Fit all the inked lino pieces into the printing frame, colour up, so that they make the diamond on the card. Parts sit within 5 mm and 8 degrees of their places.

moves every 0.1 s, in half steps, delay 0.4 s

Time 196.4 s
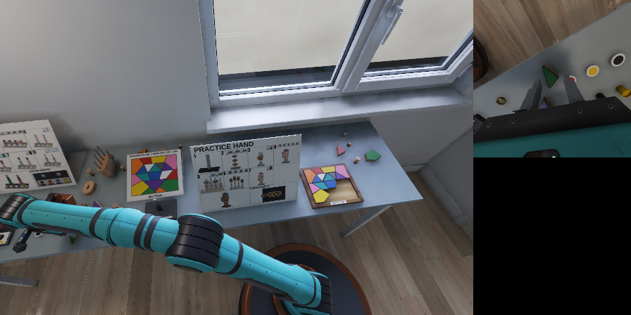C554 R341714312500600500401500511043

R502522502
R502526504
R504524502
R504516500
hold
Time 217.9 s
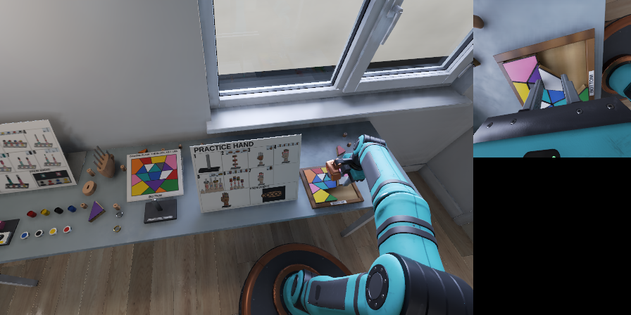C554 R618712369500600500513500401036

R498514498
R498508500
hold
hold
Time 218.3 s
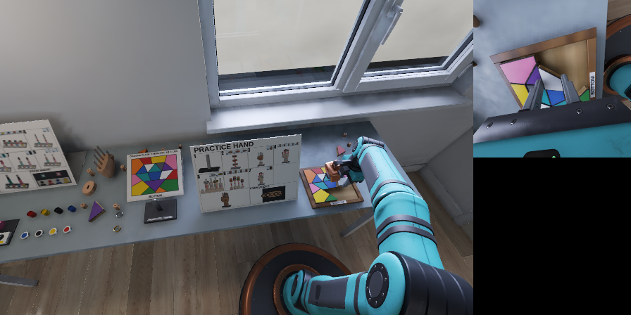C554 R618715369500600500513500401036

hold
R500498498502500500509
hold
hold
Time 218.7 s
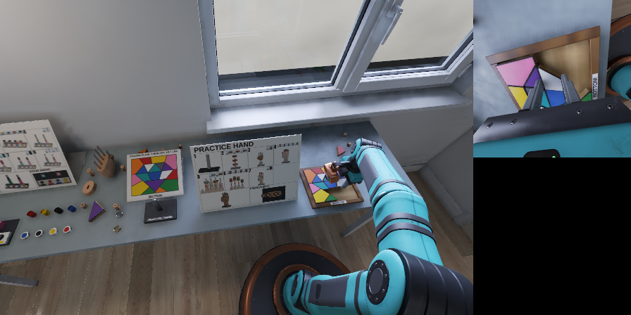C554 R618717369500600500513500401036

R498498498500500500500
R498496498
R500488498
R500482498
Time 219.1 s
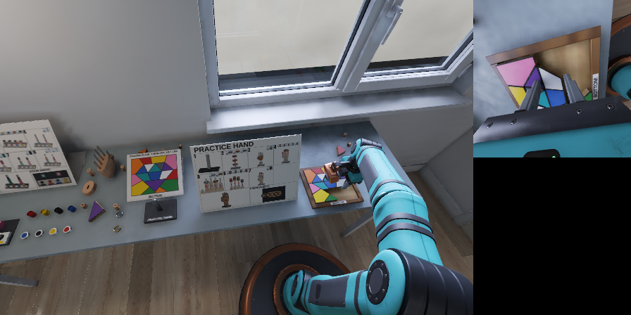C554 R618717369500600500513500401045

R500482498
hold
hold
hold
R477482489500504500500
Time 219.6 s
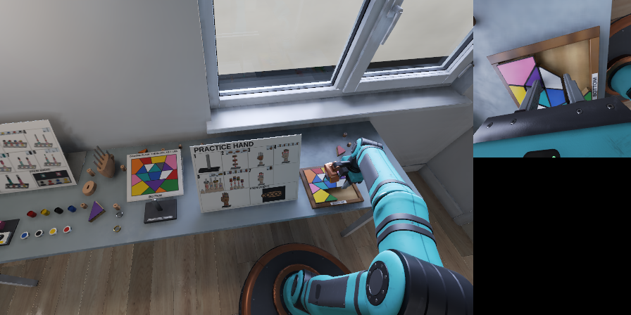C554 R618715369500600500513500401045

R450466479500508500519
R417442469500512500500
R393428464500514500500
R373418462500516500500
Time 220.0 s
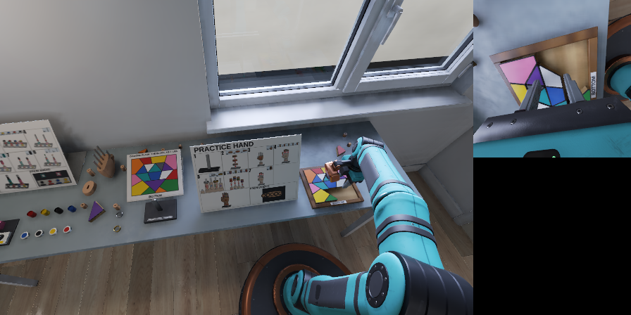C554 R618714369500600500513500401045

R361412459500516500500
R352410458500514500500
R349412458500512502500
R348422459500508502500
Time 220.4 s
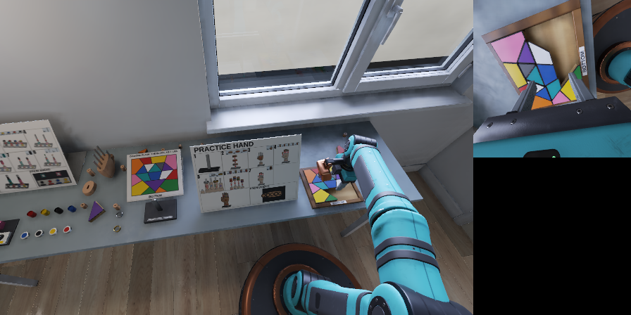C554 R601704364501600500505500400064

R350436462500508504500
R351458464500506504500
R353480465500506504500
R352494467500504502500
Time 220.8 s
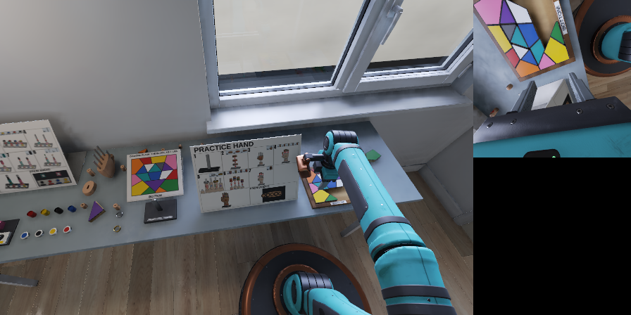C554 R576689357501600500498500400064

R350500470500506502500
R348502471500506502500
R344504471500508504500
R341504471498510504500
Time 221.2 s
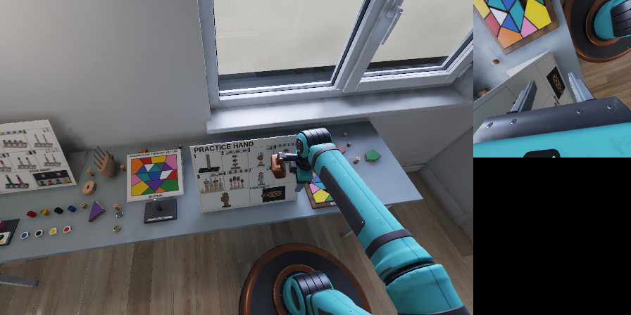C554 R551684351501600500494500400064

R335504471498514504500
R330504472498518502500
R325504474500520502500
R324506475500524502500
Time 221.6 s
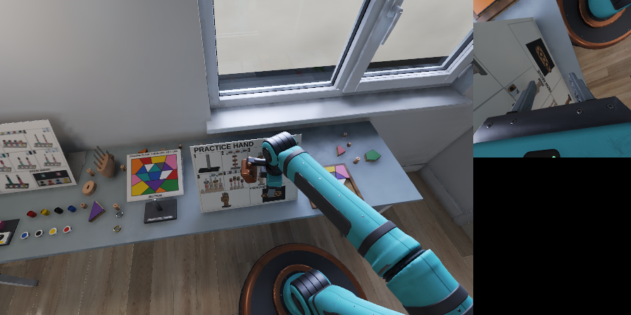C554 R529685347501600501490501400064

R325506478501528504500
R325506479499530504500
R327504480499532502500
R329504483499534503500
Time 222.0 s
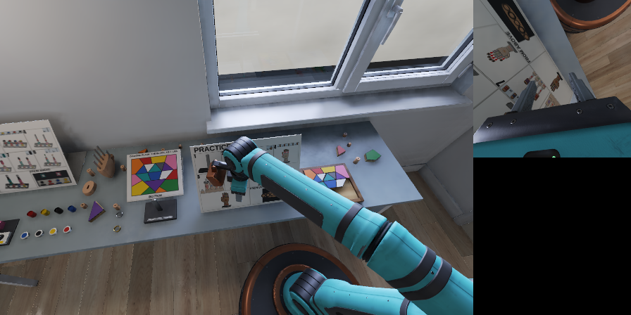C554 R497686342502600501479501402064

R328506484499538503500
R329508486499540503500
R331510487501542502500
R331512490501542502500
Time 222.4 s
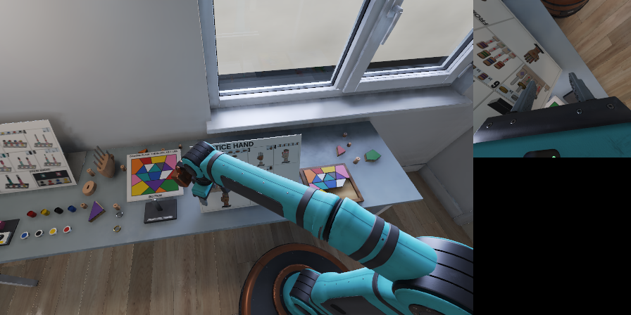C554 R468687339501600500461501408064

R333512492501544502500
R334512494500544503500
R334514496500546503500
R336518497500546503500
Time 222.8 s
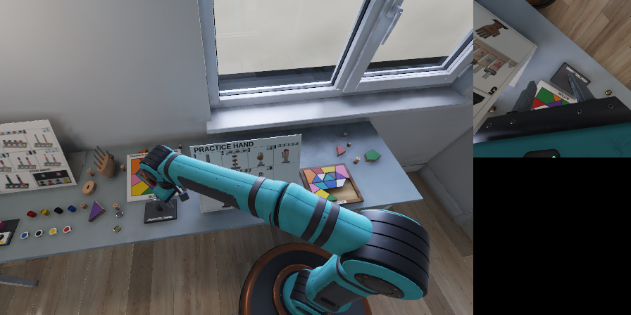C554 R443688337501600500443501418064

R340532498499548501500
R345546500499546502500
R347560500499546502500
R351566501501546503500
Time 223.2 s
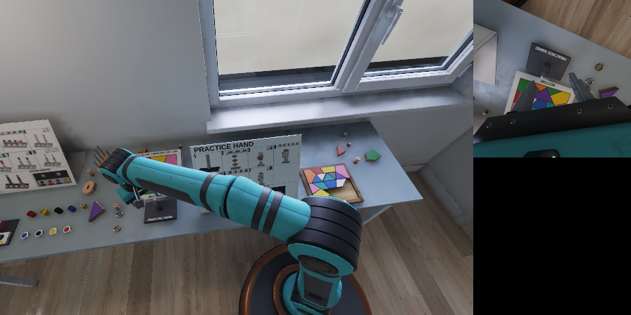C554 R415690336501600500424501435064

R355566504501546503500
R364564504501542503500
R382556507499538502500
R401546507500532500500
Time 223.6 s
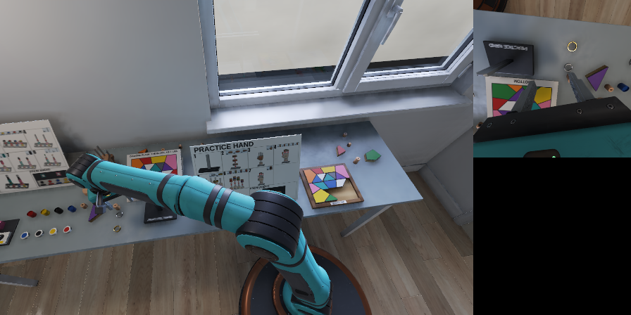C554 R388698336501600500409501459064

R427532505500524500500
R451522504502516502500
R473512503500510502500
hold
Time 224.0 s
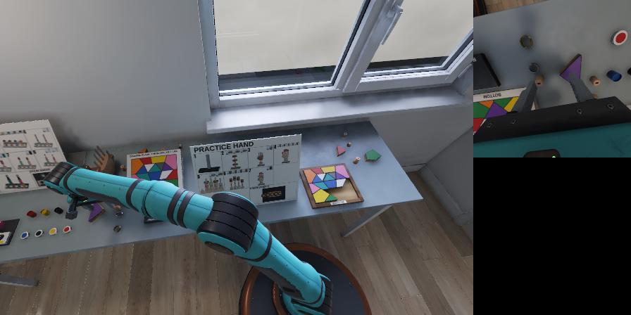C554 R363710337501600500401500484064

hold
hold
hold
R502496500
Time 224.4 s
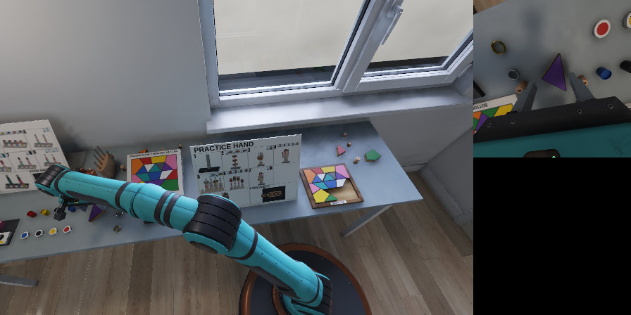C554 R357713338500600500400500492064

hold
R504494500
R504494500
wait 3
R502510500
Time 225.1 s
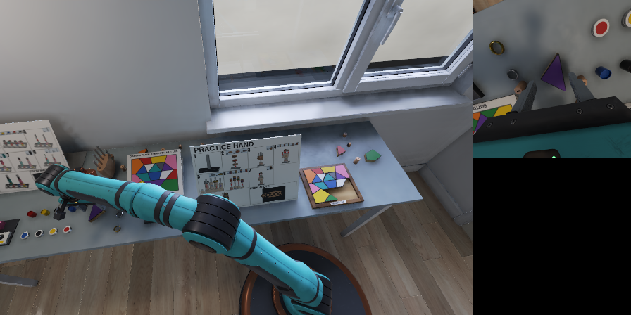C554 R356714338500600500400500492064

R502522500
R502530500
R502526500
R502516500
hold
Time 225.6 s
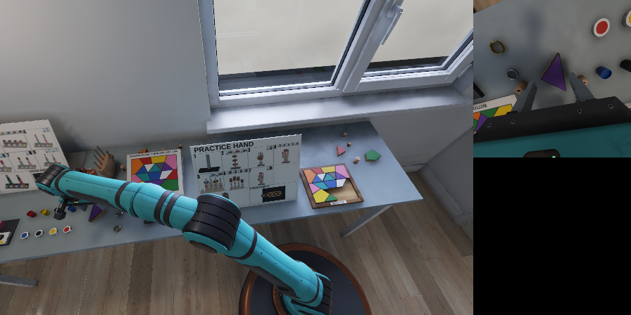C554 R357714338500600500400500492064

R502502498
hold
R502498498502500500482
hold
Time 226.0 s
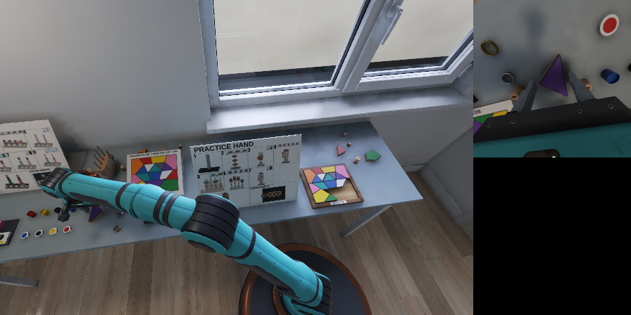C554 R357719338500600500400500492064

hold
hold
R504490500
R504482500
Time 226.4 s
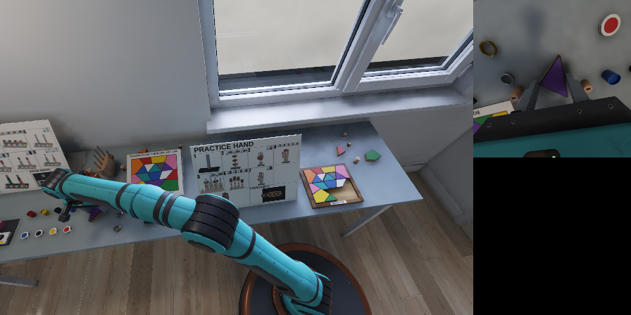C554 R357720338500600500400500492050

R504466500
R502450498
R502448498
hold
R502484500
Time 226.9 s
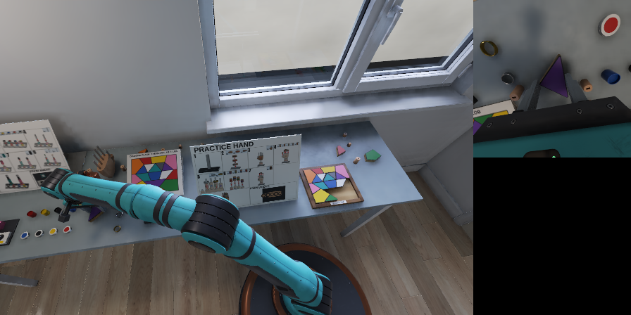C554 R357718338500600500400500492049

hold
hold
hold
R529482494
